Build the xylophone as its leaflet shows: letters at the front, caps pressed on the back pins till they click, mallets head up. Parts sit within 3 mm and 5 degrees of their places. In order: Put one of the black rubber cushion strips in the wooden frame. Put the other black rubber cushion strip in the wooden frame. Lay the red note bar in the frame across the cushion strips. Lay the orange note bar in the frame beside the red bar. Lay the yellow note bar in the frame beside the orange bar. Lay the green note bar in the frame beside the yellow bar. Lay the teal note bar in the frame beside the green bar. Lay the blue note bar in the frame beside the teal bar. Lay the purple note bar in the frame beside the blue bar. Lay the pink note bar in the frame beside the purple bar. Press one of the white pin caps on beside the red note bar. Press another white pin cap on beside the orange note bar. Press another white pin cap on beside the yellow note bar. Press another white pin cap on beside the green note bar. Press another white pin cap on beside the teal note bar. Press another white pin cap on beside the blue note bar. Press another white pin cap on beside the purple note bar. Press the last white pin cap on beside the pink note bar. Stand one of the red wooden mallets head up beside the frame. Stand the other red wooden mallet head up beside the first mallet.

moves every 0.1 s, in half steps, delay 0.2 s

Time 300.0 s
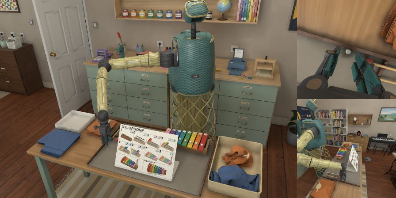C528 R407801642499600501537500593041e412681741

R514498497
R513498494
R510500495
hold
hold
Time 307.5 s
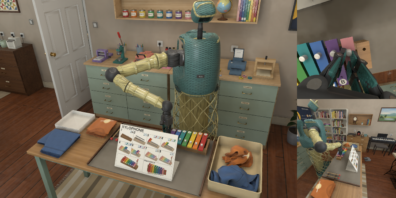C528 R524787644499600499438500579014e424685688

R501524498
R503514499
R502514501
R502512501
R502506501e487502527
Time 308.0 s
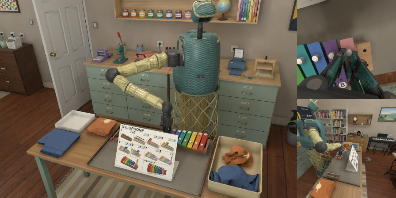C528 R524790643499600499439500579014e425686687

R502502501
hold
hold
R503502499500500500500
hold
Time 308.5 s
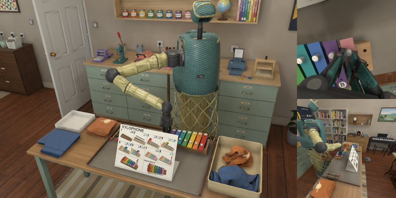C528 R524790643500600499438500579014e425687688

hold
hold
R501502498
hold
hold
hold
R501502498500500500510
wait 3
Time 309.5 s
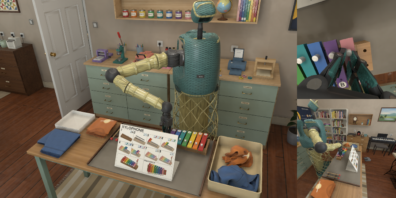C528 R524789643500600499438500579015e424687688

R501500496
R503486499
R499468502502500501510
R485450507503498497500
R465440512507496494500
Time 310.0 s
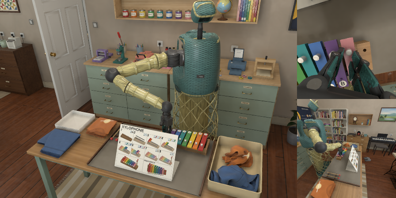C528 R524788643500600499438501579024e424686688

R436436523510492491500
R411440532512488490500
R397448540514486486500
R393458541516486485500
R390468542519484484500
